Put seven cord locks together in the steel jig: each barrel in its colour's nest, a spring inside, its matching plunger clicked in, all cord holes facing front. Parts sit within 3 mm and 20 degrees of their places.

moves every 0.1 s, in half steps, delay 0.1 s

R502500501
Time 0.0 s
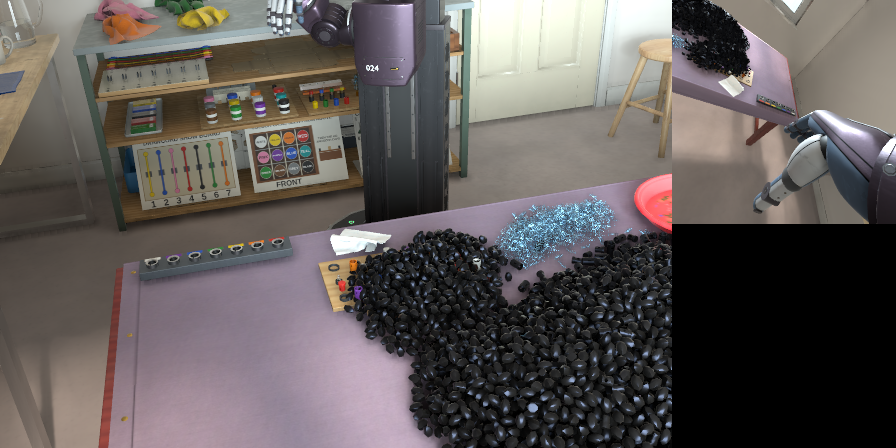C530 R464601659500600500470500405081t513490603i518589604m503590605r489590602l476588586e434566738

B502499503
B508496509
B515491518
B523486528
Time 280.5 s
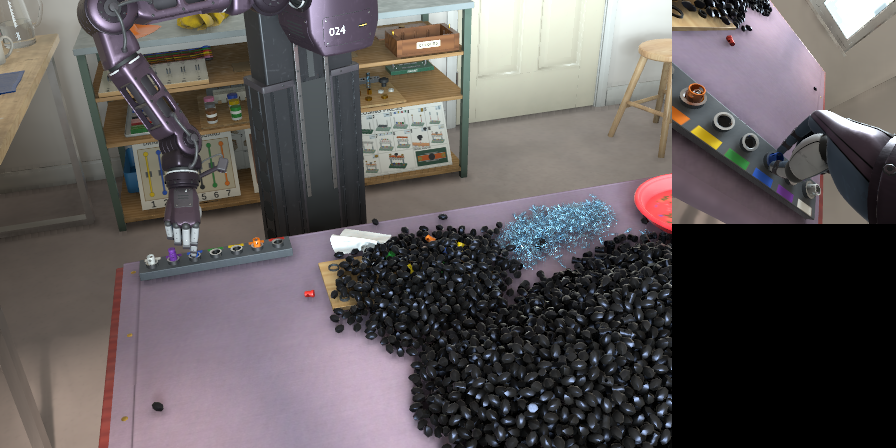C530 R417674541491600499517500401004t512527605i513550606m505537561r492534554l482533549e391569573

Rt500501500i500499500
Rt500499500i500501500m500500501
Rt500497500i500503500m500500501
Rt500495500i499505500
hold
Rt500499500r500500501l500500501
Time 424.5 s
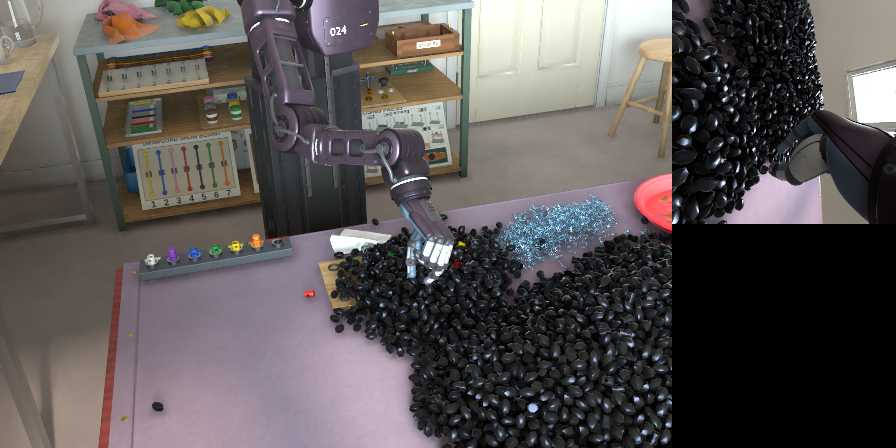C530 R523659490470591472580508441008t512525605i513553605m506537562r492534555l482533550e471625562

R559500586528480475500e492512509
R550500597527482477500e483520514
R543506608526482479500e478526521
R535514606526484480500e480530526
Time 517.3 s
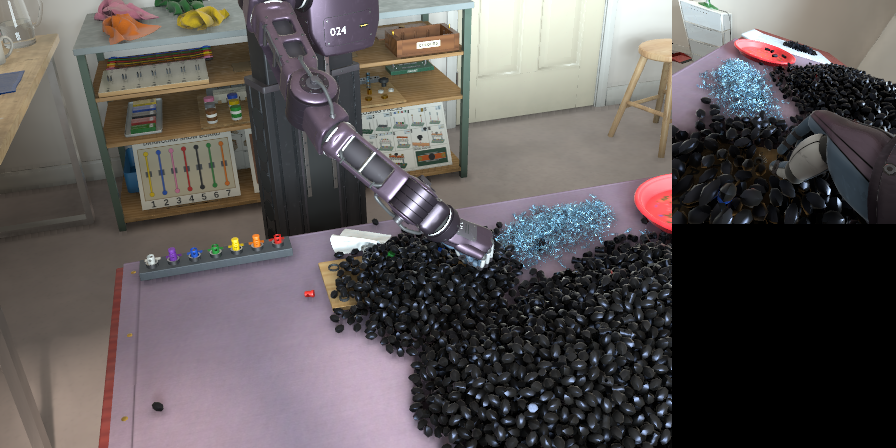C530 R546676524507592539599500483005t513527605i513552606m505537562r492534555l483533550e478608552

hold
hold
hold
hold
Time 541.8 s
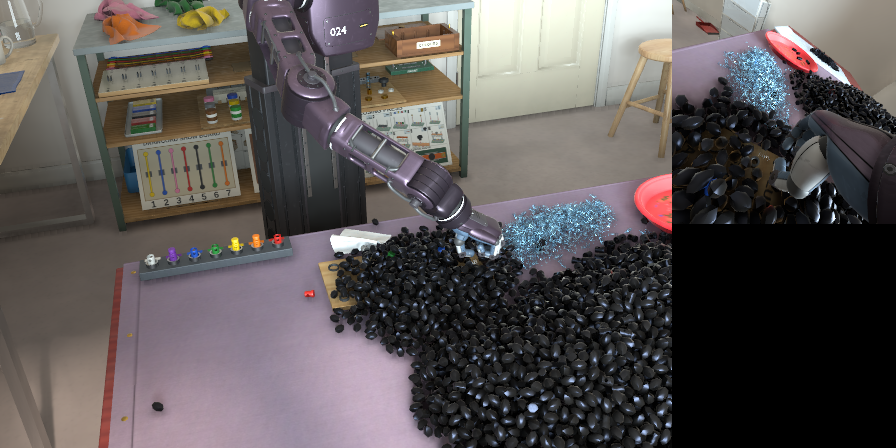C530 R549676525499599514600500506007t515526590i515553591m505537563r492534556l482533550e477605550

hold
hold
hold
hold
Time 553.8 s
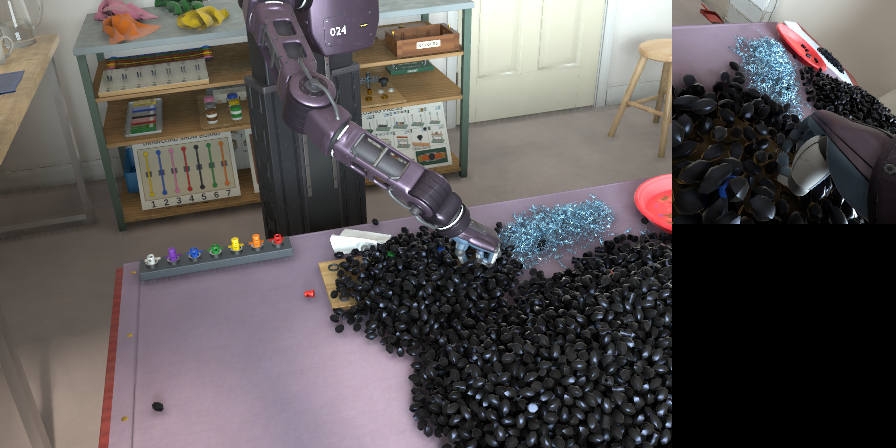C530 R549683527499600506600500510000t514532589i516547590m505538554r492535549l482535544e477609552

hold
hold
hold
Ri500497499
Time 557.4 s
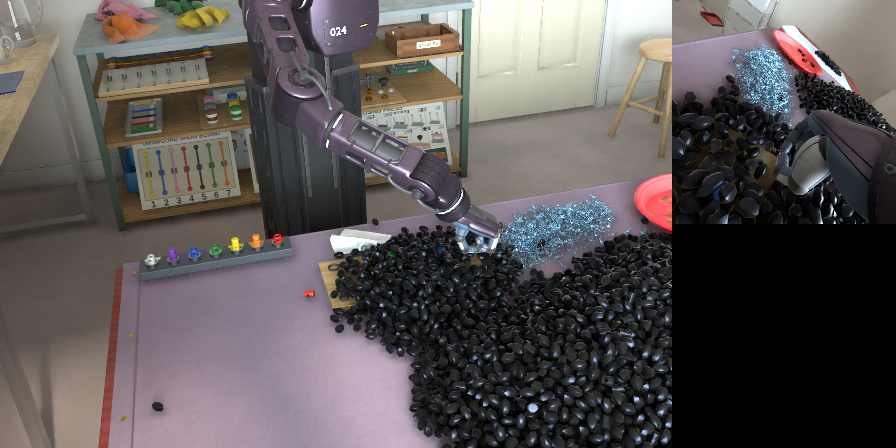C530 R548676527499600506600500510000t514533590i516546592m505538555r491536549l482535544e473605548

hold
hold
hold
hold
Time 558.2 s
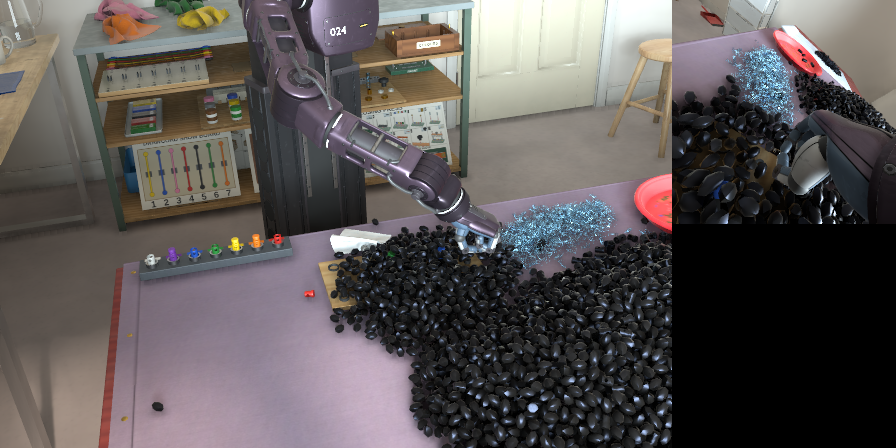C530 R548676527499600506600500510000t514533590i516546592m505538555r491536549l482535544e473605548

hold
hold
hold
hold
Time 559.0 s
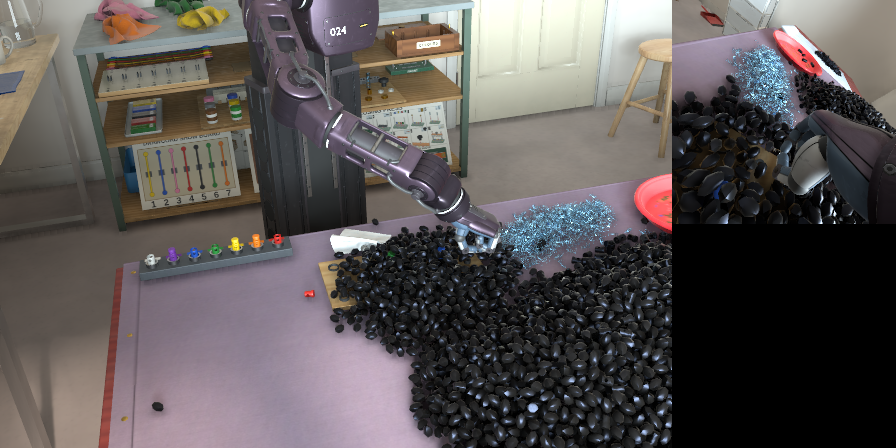C530 R548676527499600506600500510000t514533590i516546592m505538555r491536549l482535544e473605548

hold
hold
hold
hold
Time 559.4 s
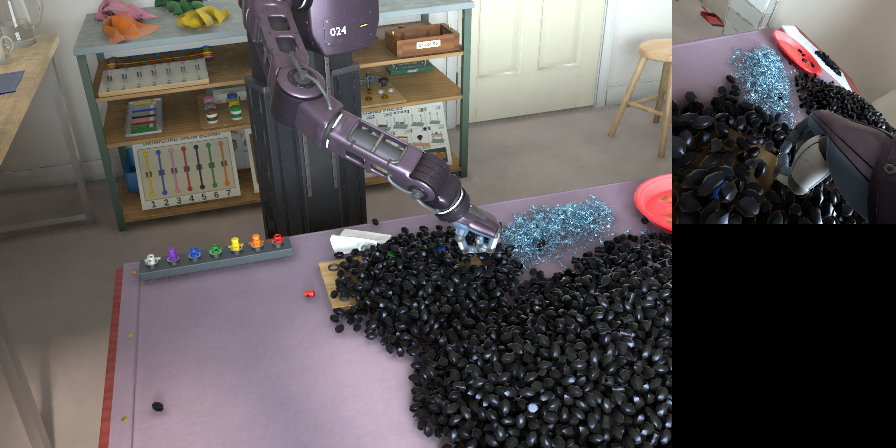C530 R548676527499600506600500510000t514533590i516546592m505538555r491536549l482535544e473605548

hold
hold
hold
hold
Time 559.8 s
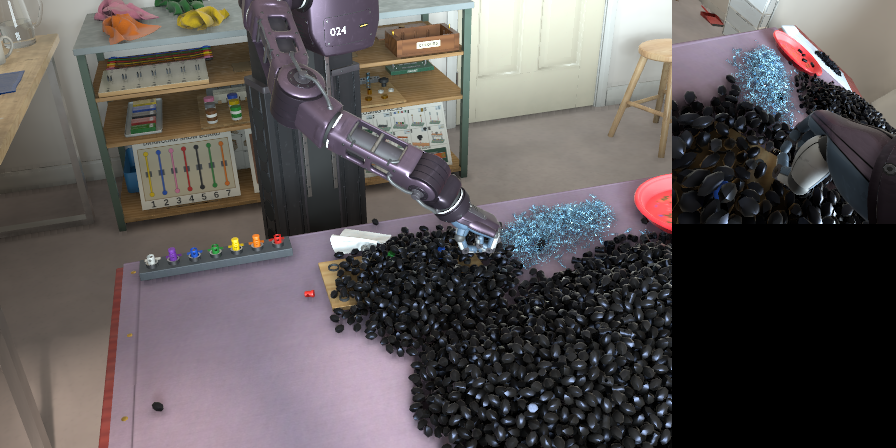C530 R548676527499600506600500510000t514533590i516546592m505538555r491536549l482535544e473605548

Re498512506
Re495524511
Re493534517
Re497536518
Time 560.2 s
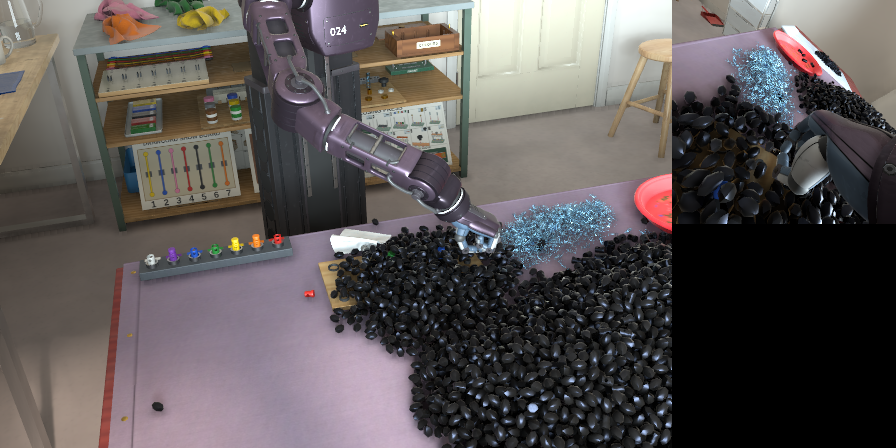C530 R548676527499600506600500510000t514533590i516546592m505538555r491536549l482535544e472608550

Re498536521
Re501536522
Re504534526
Re508532527
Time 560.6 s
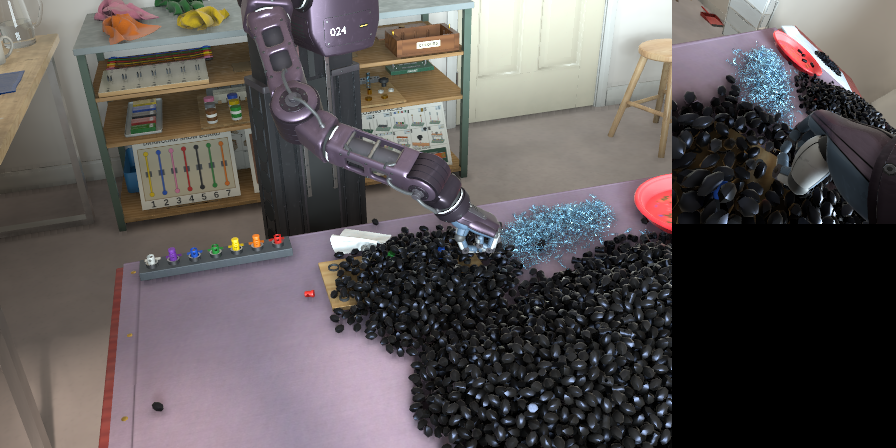C530 R548676527499600506600500510000t514533590i516546592m505538555r491536549l482535544e472616555

Re512532529
R501498503e512530527
R501488503e506518516
R501476503
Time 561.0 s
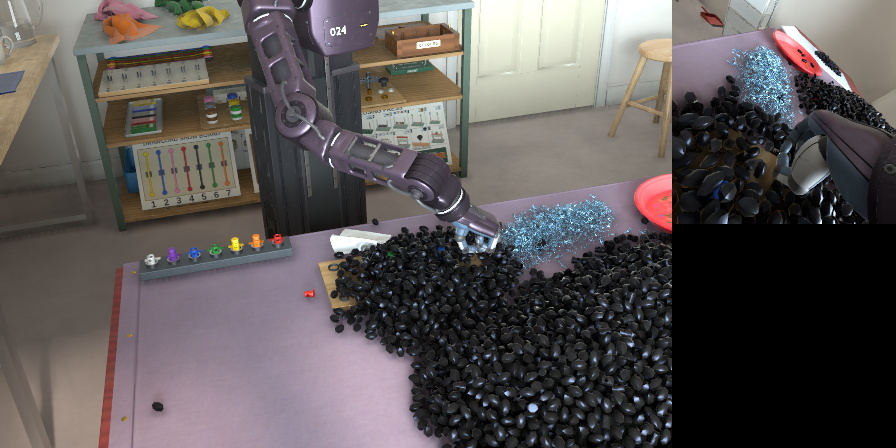C530 R548674527499600506600500510000t514533590i516546592m505538555r491536549l482535544e474621559

R501462503
R500452500497502501500
R490444483491508505500
R478442460485514509500
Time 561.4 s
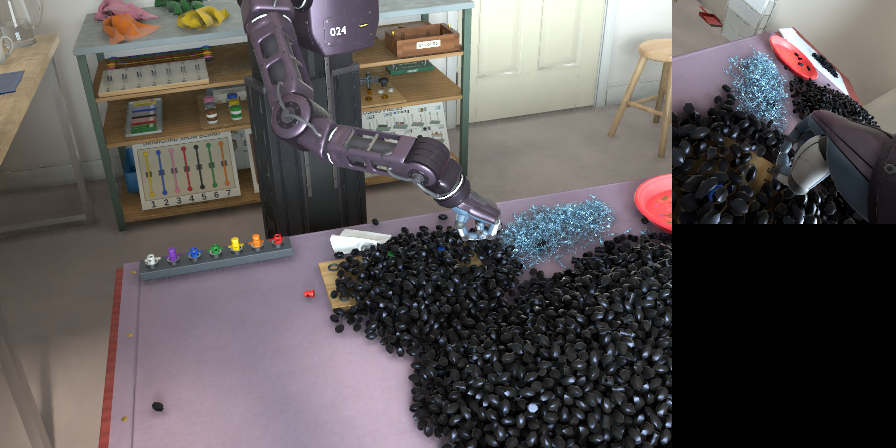C530 R548666526498600504600502507000t514533590i516546592m505538555r491536549l482535544e471620557

R464456437480518511500
R452474419479518513500
R445488409477520514500
R441496410477522514500
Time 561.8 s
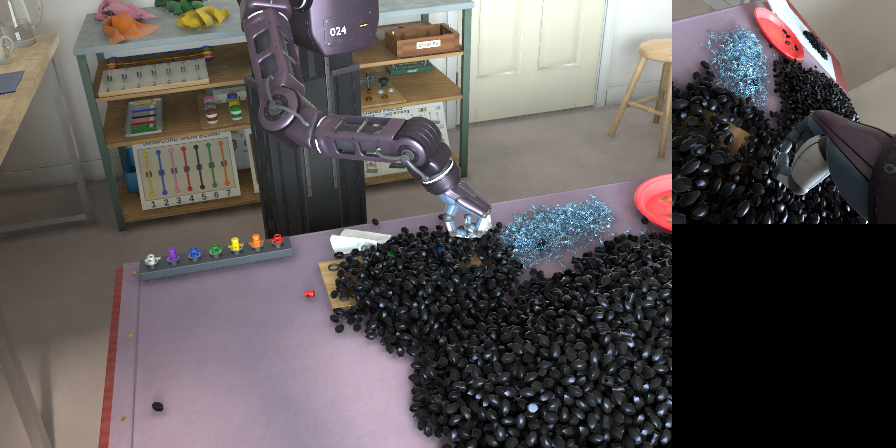C530 R538660510489599491599510494000t514533590i516546592m505538555r491536549l482535544e467615553

R437498412475522513500
R433498417475522513500
R427500426474522515500
R422500434471524516500
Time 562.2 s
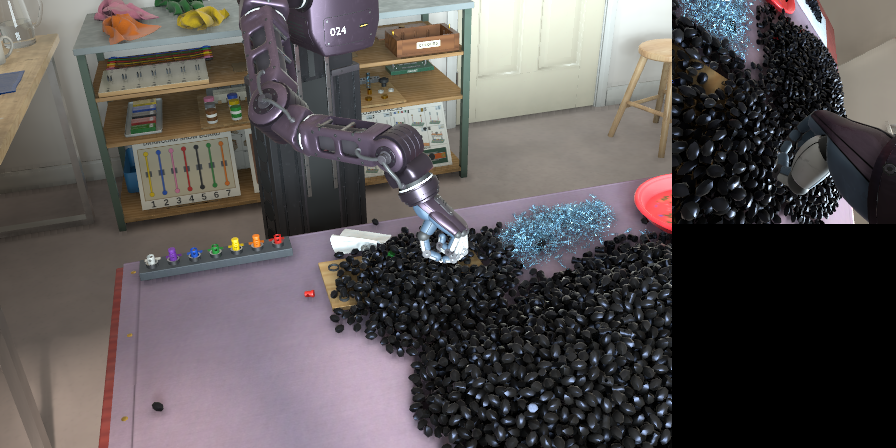C530 R524660492477595477595517476000t514533590i516546592m505538555r491536549l482535544e462612550

R413500448471524516500
R408500461471524516500
R405500479474526515500
R402500495474526515500
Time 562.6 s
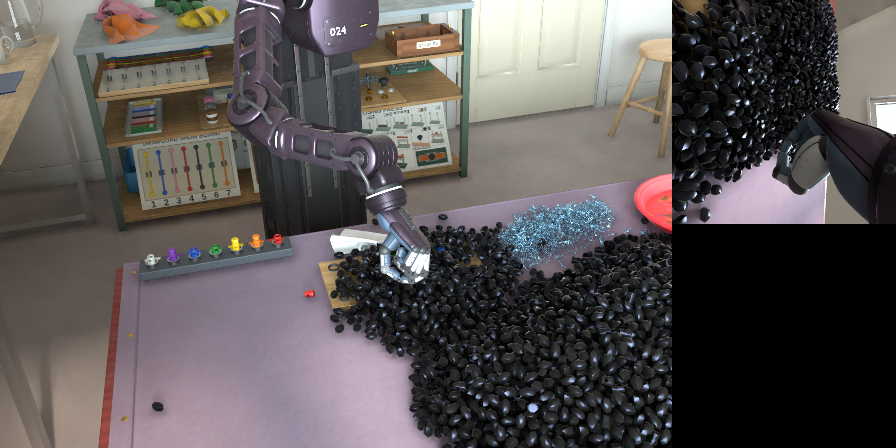C530 R505660483462586465587521456000t514533590i516546592m505538555r491536549l482535544e451613551

R399500512474524515500
R394502524474522515500
R395502538476522516500
R399502548477520514500
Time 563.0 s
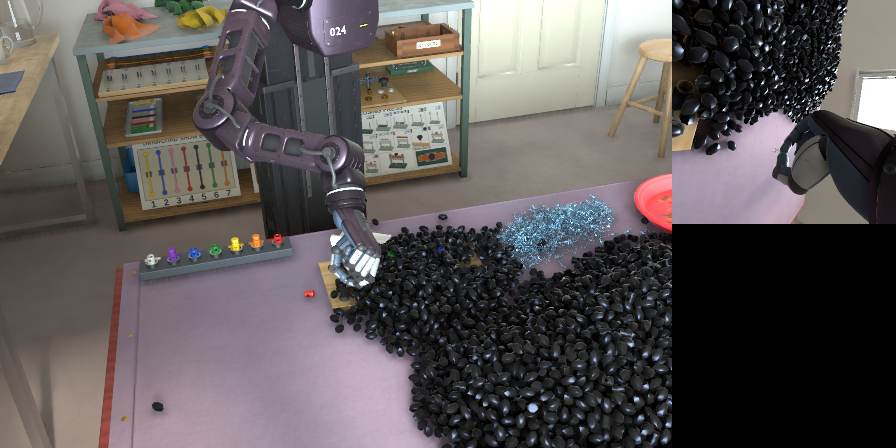C530 R483660487448574458577520439000t514533590i516546592m505538555r491536549l482535544e434616556

R403502554479520513500
R406502558482518512500e421488534
R408502563482518512500
R411502566482516512500
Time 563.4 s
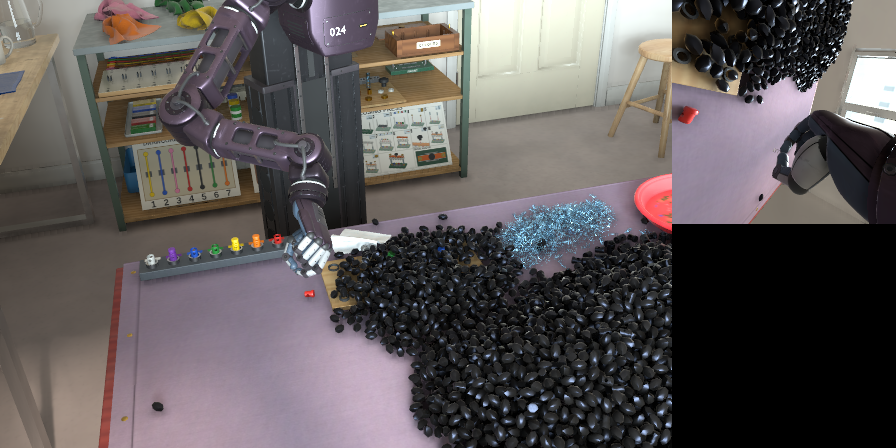C530 R464660498437563456567516427000t514533590i516546592m505538555r491536549l482535544e417614564

R418502565485516511500
R428502561487514510500e451508555
R433502561488514508500e460548594
R423504569487514510500e463560619
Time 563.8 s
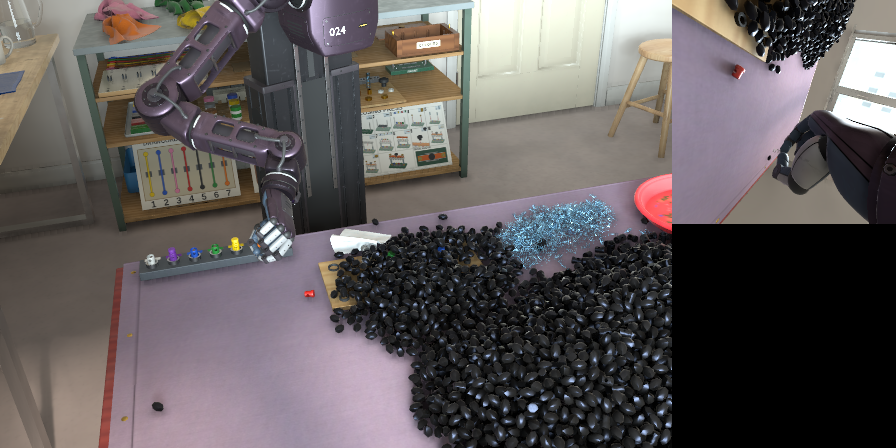C530 R448660511430555456559511420000t514533590i516546592m505538555r491536549l482535544e406616576

R411504575486516512500e460540620
R411504577486516512500e461520612
R416506575485516511500e470516616
R417510578485516511500e482518629
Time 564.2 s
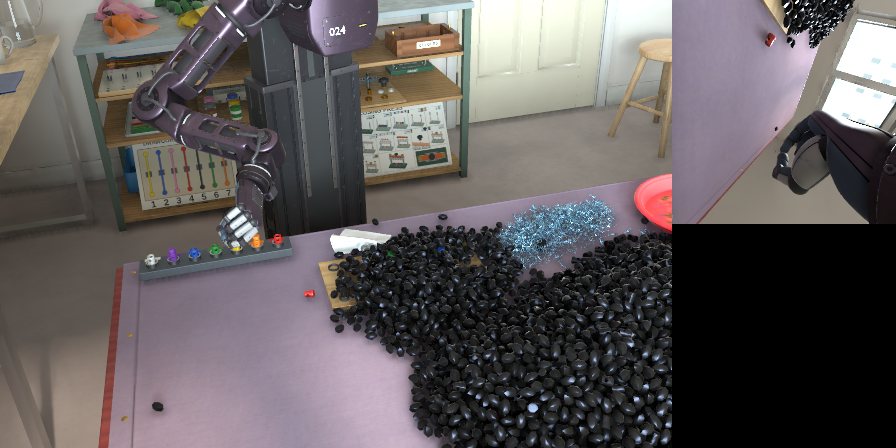C530 R431660526422547458550506414000t514533590i516546592m505538555r491536549l482535544e398622599

R420518575485516511500e500522637
R430528568486516512500e523530634
R445538553489514511500e536532609
R472542529e531524559
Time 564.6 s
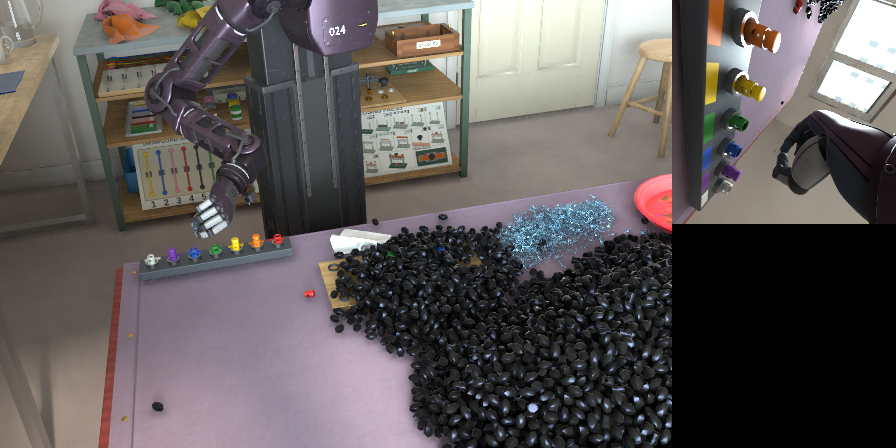C530 R416664539416538462541500409000t514533590i516546592m505538555r491536549l482535544e401626624

R492536509498504504500
R500520500499502502500
hold
hold
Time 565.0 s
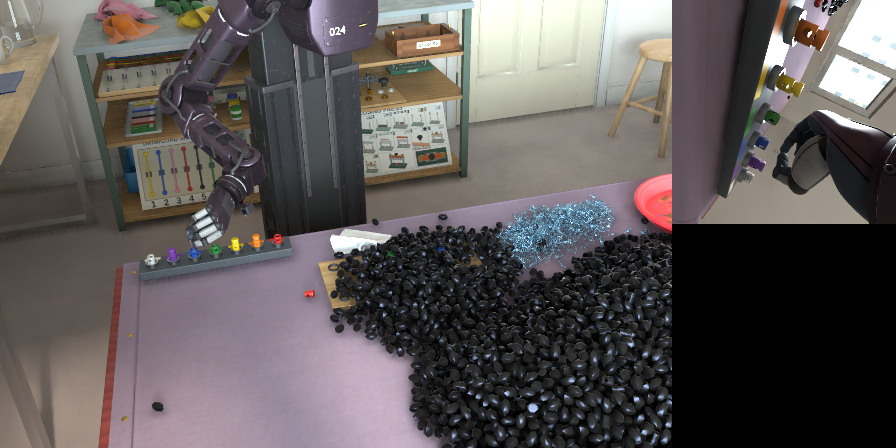C530 R415669540414536463540500408000t514533590i516546592m505538555r491536549l482535544e404629627

hold
hold
hold
R503500499
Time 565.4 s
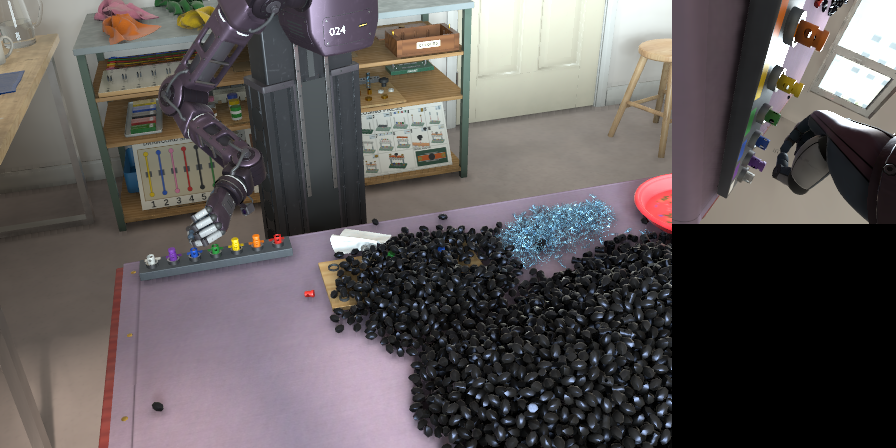C530 R415669540414536463540500408000t514533590i516546592m505538555r491536549l482535544e404629627

R503502497
hold
hold
hold
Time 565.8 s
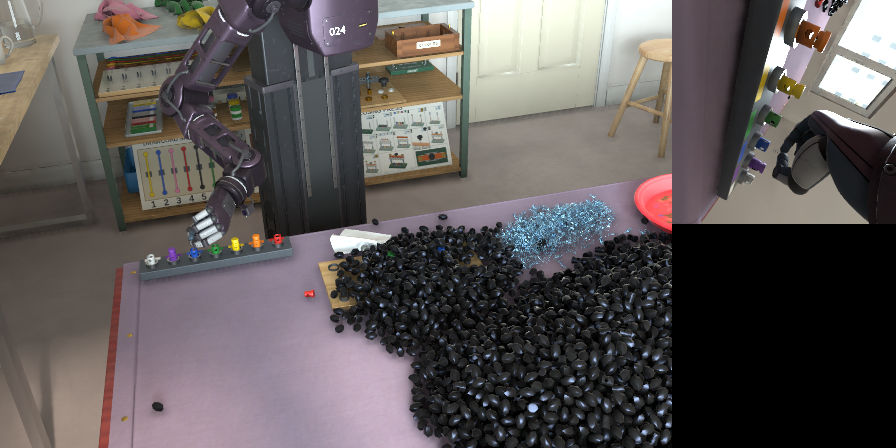C530 R415669540414536463540500408000t514533590i516546592m505538555r491536549l482535544e404629627

hold
R502504501
R502510501
R502512501
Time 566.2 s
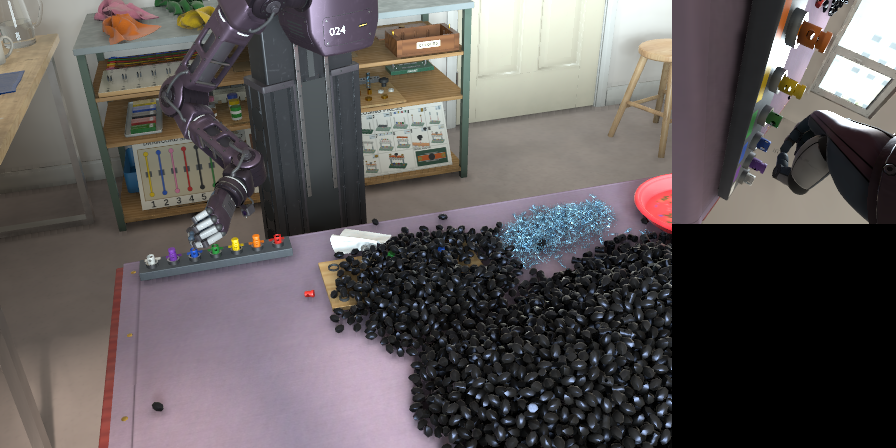C530 R415670540414536463540500408000t514533590i516546592m505538555r491536549l482535544e404629627

R502510501
R502510501
R502508501
R502506501
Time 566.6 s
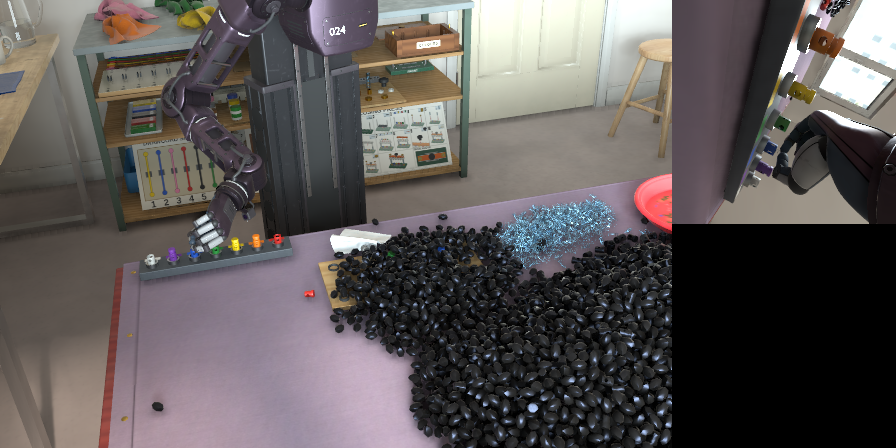C530 R415672540414536463540500408000t514533590i516546592m505538555r491536549l482535544e405630627

Rt500502500i500498499
R503500499t500501500i500499500
Rt500499500i500501500
Rt500497500i500503500
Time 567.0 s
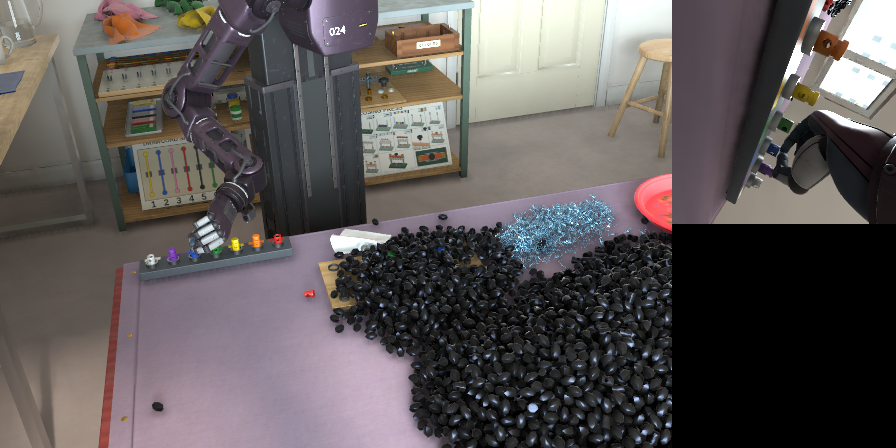C530 R415673540414536463540500408000t514533590i515547592m505538555r491536549l482535544e405630627

Rt500494500i499505500
Rt500496500i499505500m500500501r500500501l500500501
Rt500497500m500499504r500498503l500499503
Rm500500505r500500503
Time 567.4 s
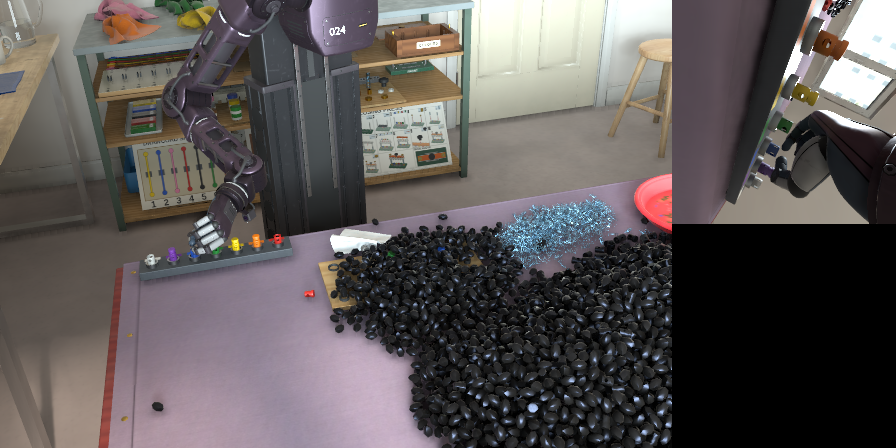C530 R415673540414536463540500408005t514528590i515552592m505537556r491535550l482534545e405630627

Rt500498501m500500505r500500503l500500502
Rm500500502r500500502l500500501
Rt500499500m500500502l500500501
Rr500500502l500500501
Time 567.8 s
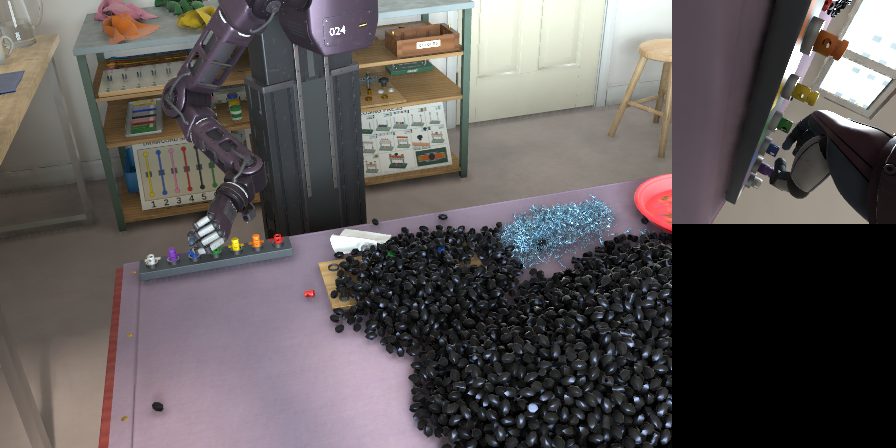C530 R415673540414536463540500408007t514526591i515553592m505537560r491535553l481534548e405630627

Rl500500501
Rm500500501r500500501
Rr500499501l501500501
hold
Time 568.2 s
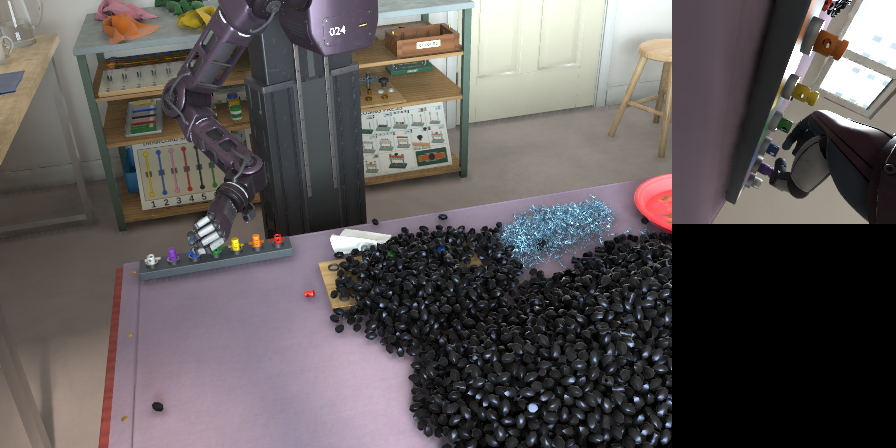C530 R415673540414536463540500408007t514526590i515553592m505537562r491535555l481534549e405630627

Rm500500501
Rl500499501
hold
hold
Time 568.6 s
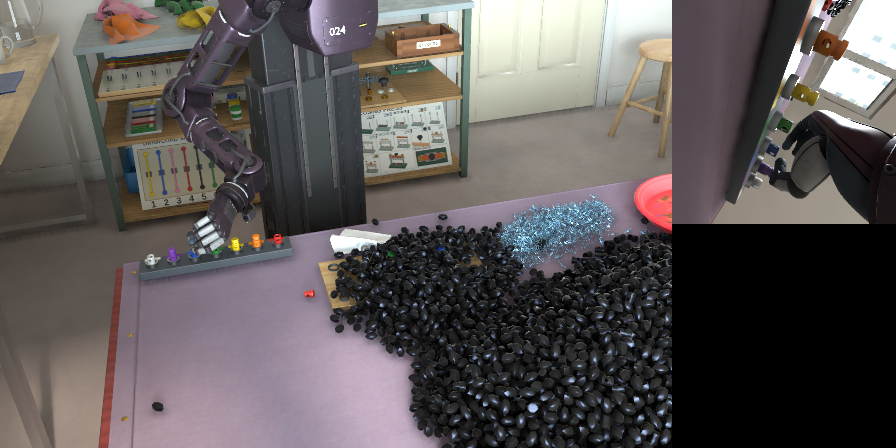C530 R415673540414536463540500408006t514526590i515553592m505537562r491534555l482533550e405630627

hold
hold
hold
hold
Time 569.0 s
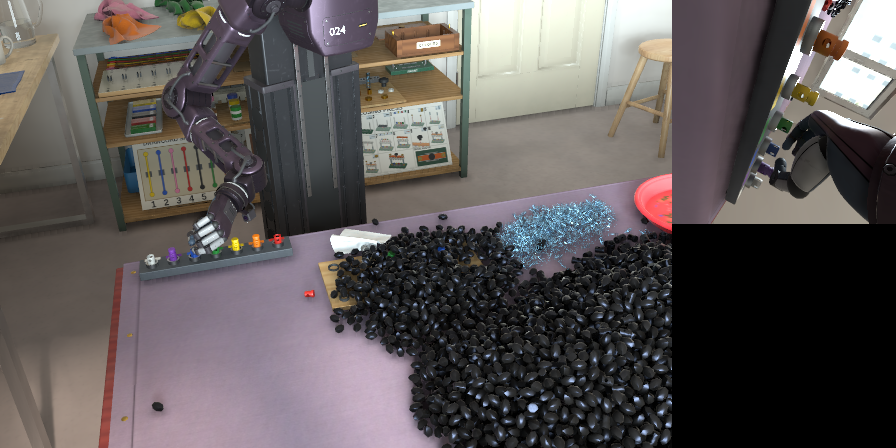C530 R415673540414536463540500408006t514526590i515553592m505537562r491534555l482533550e405630627

hold
hold
hold
hold
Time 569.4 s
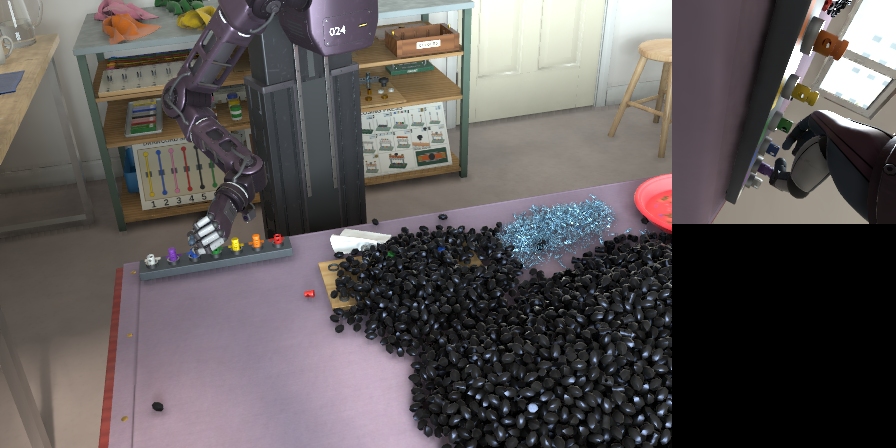C530 R415673540414536463540500408006t514526590i515553592m505537562r491534555l482533550e405630627

hold
hold
hold
hold
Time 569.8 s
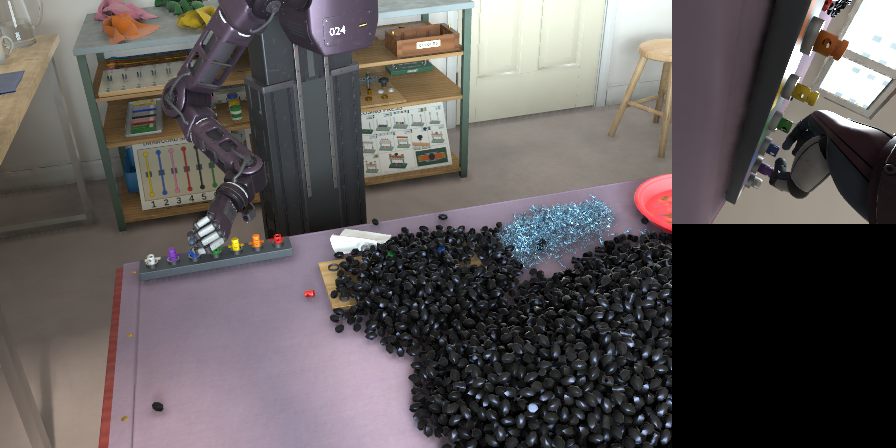C530 R415673540414536463540500408006t514526590i515553592m505537562r491534555l482533550e405630627

hold
hold
hold
hold
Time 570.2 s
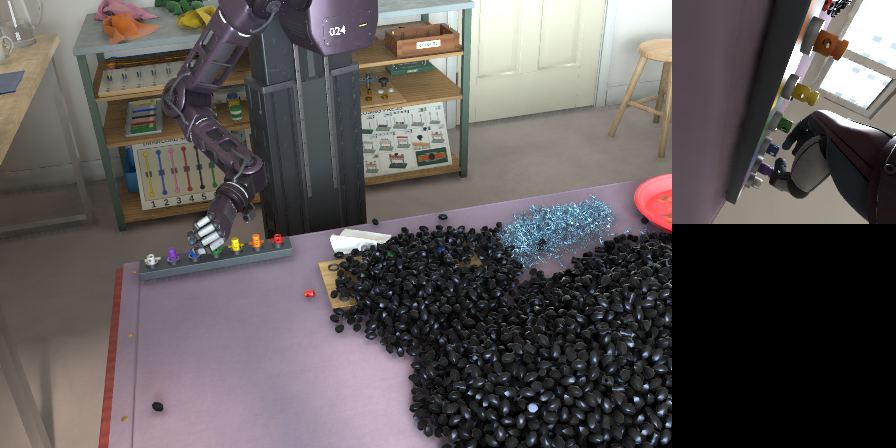C530 R415673540414536463540500408006t514526590i515553592m505537562r491534555l482533550e405630627

hold
hold
hold
hold
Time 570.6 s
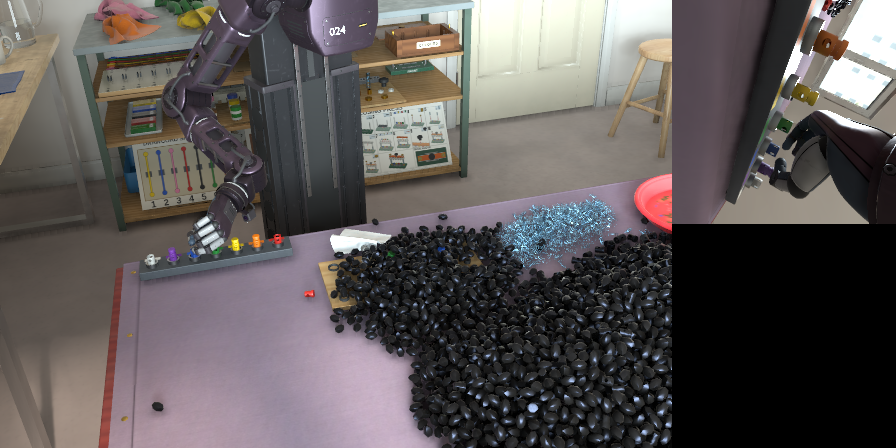C530 R415673540414536463540500408006t514526590i515553592m505537562r491534555l482533550e405630627

hold
hold
hold
hold
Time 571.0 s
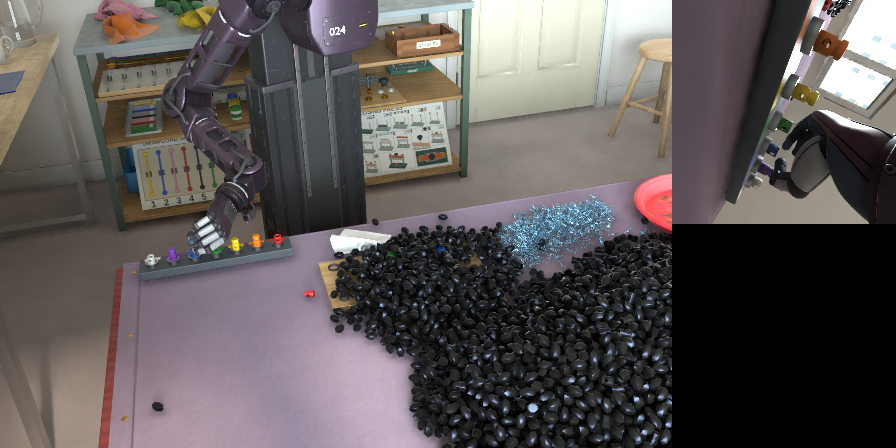C530 R415673540414536463540500408006t514526590i515553592m505537562r491534555l482533550e405630627

hold
hold
hold
hold
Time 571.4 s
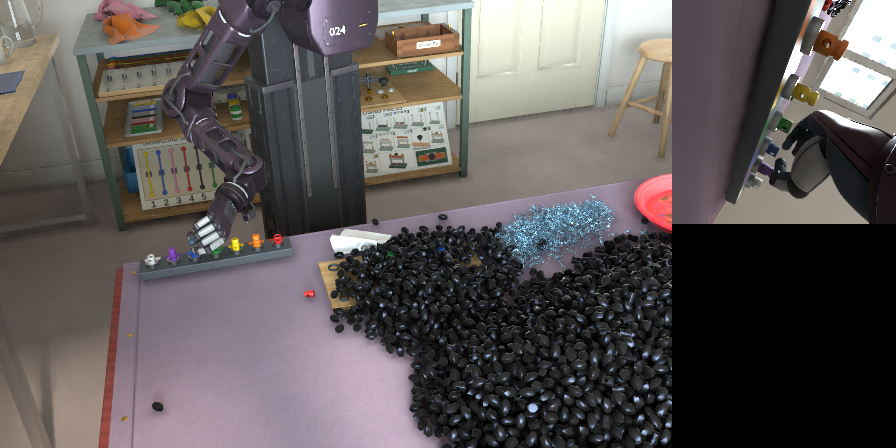C530 R415673540414536463540500408006t514526590i515553592m505537562r491534555l482533550e405630627

hold
hold
hold
hold
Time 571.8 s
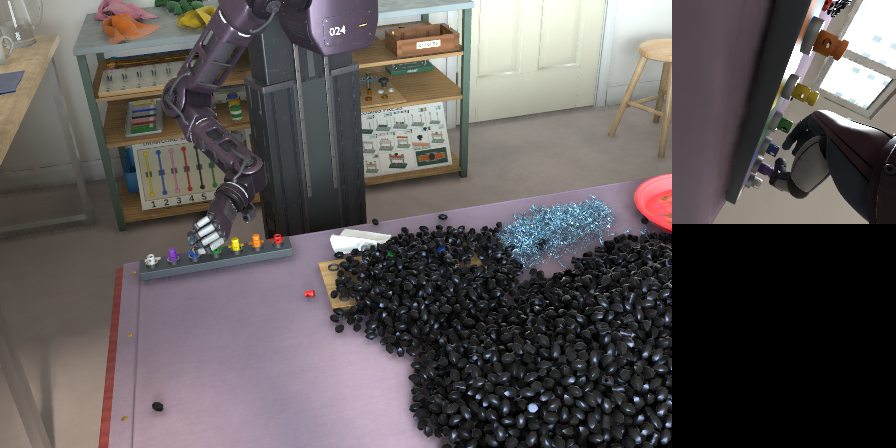C530 R415673540414536463540500408006t514526590i515553592m505537562r491534555l482533550e405630627

hold
hold
hold
hold
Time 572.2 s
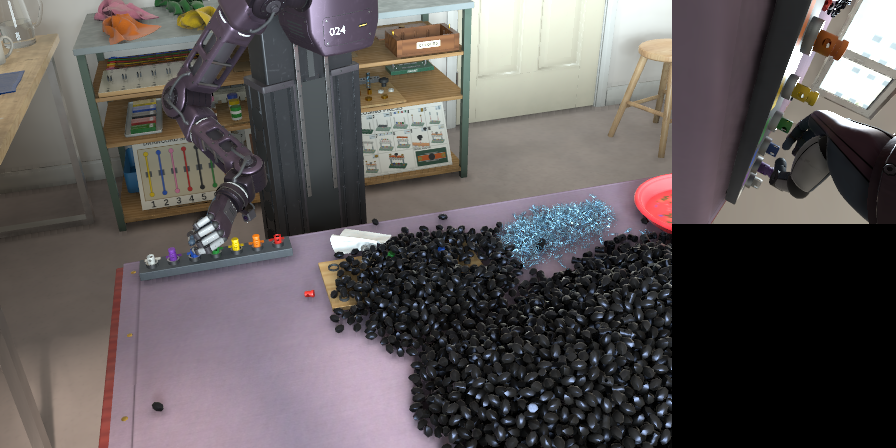C530 R415673540414536463540500408006t514526590i515553592m505537562r491534555l482533550e405630627

hold
R502492501
R502482501
R502474501
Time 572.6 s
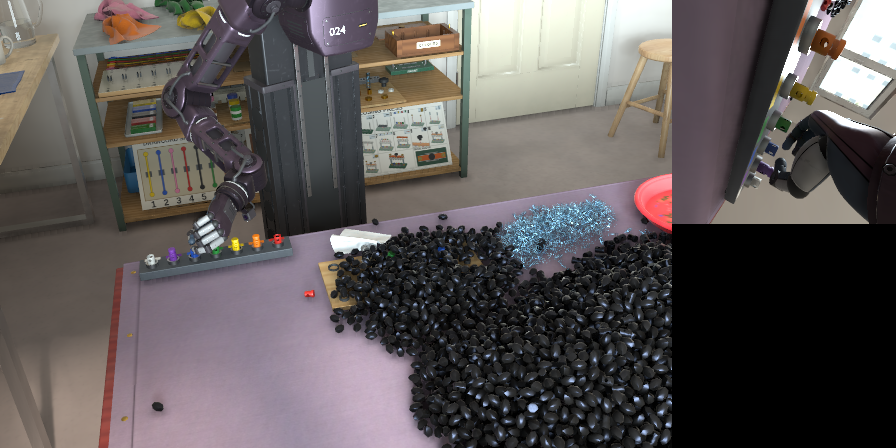C530 R415671540414536463540500408006t514526590i515553592m505537562r491534555l482533550e405630627

R503466499
R508456491502498496500
R519450476505498493500e502504490
R541458450507498490500e523526466
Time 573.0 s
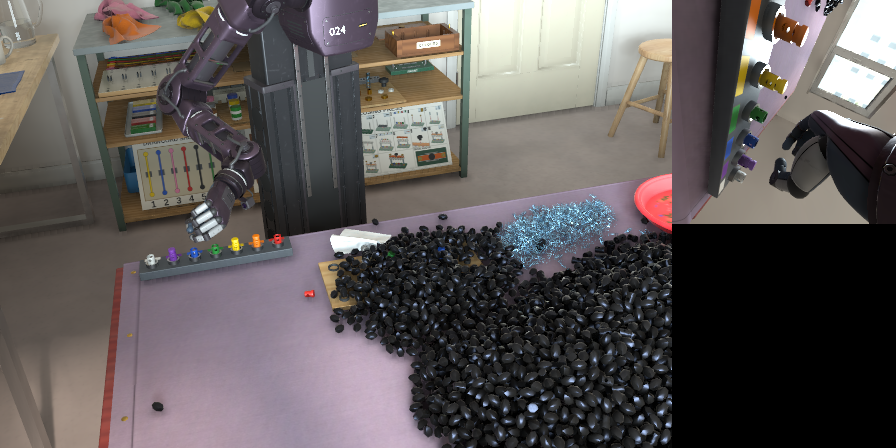C530 R417663538416539463541500409006t514526590i515553592m505537562r491534555l482533550e403628626

R561470428508498486500e552548444
R571482415509498484500e563550424
R575490410509496484500e577550422
R574494412509496484500e575538417
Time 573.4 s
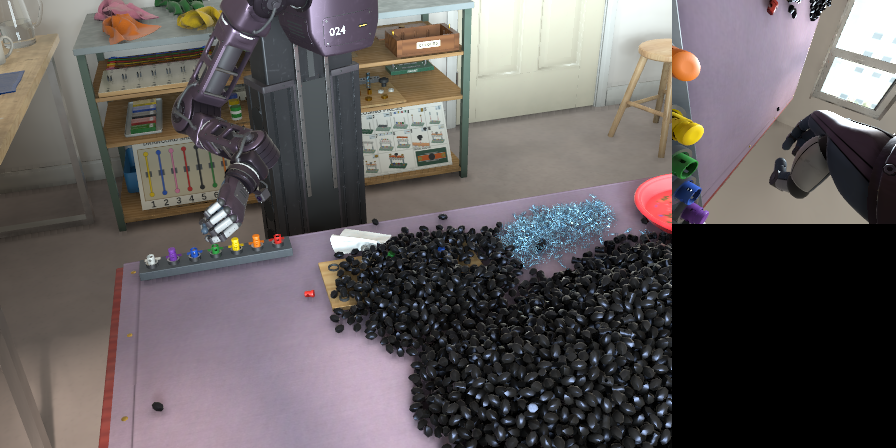C530 R430659522420549464542502409006t514526590i515553592m505537562r491534555l482533550e415638613

R576496413510496482500
R577496415510496482500
R578496418510496482500
R579496421510496481500
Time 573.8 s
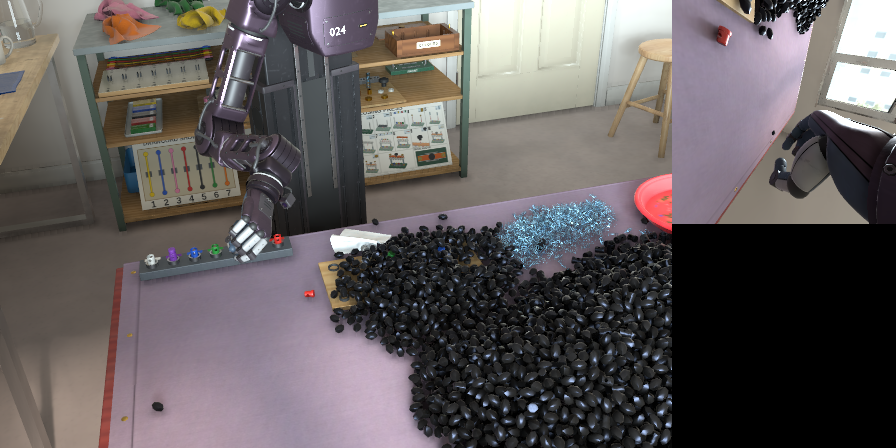C530 R445659505428560467544503410006t514526590i515553592m505537562r491534555l482533550e429642594

R581496422510496481500
R584498425511496479500
R587498428514494478500
R592498437515494476500
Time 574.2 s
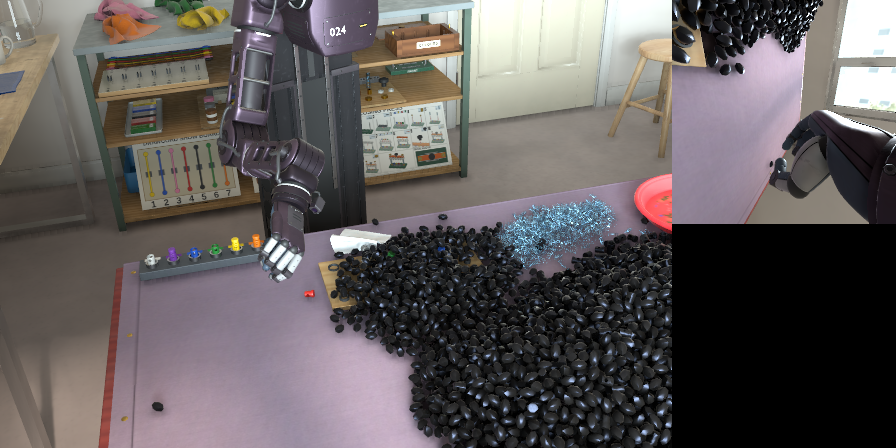C530 R462659489438573471547504412006t514526590i515553592m505537562r491534555l482533550e445638578

R595496445513494475500
R602496459514494471500
R606496476517494470500
R604498501518494468500
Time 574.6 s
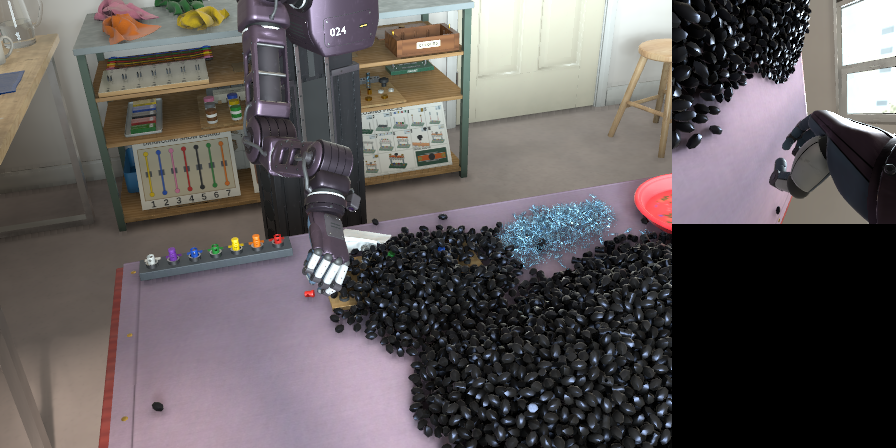C530 R483659480454586478551505414006t514526590i515553592m505537562r491534555l482533550e460631567

R600498525519494467500
R592498550519494467500e525502508
R584496568518494468500e503512514
R571498583516496472500e486520522
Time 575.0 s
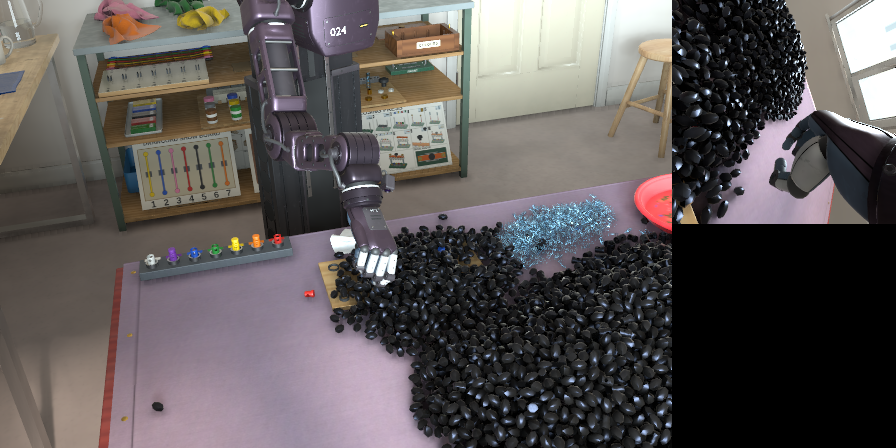C530 R503659488475596488555504417006t514526590i515553592m505537562r491534555l482533550e466631567

R565498593515496474500e486526529
R558500599515496476500e481526533
R555500601515496476500e475526533
R549502604514496478500e462518523
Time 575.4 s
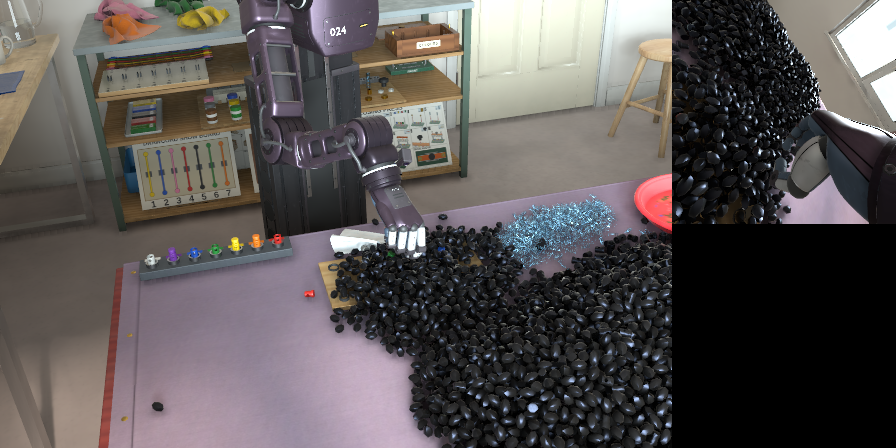C530 R516658507492600497558502419006t514526590i515553592m505537562r491534555l482533550e462636573

R546504606516496478500e454514517
R540506604515496480500e453510513
R538508599512496481500e456506507
R529516575511498485500e463504506
